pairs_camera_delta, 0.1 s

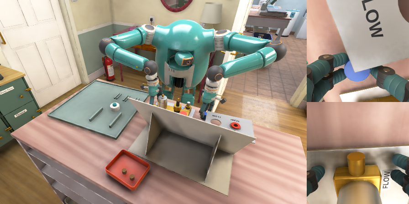R 20 24 944, 14 82 56, 41 -56 72, 87, tips 0 -52 146, 12 52 147, -12 51 147. L 273 60 886, -2 80 60, -67 43 -60, 26, tips 0 23 147, 12 -20 148, -12 -21 147. Base. Camera 1460, 1 -80 -60

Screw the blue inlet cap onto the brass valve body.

R: position x=+0 y=+8 z=+7 rotation rx=-0.4 ry=+0.0 rz=+0.1 grip=-3 thumb thumb_x=+0 thumb_y=+0 thumb_z=+0 index index_x=+0 index_y=-5 index_z=+1 middle middle_x=+0 middle_y=+0 middle_z=+0 | L: position x=+0 y=+1 z=+0 rotation rx=+0.1 ry=+0.0 rz=+0.0 grip=-15 thumb thumb_x=+0 thumb_y=-10 thumb_z=-5 index index_x=+0 index_y=+7 index_z=-4 middle middle_x=+0 middle_y=+6 middle_z=-3
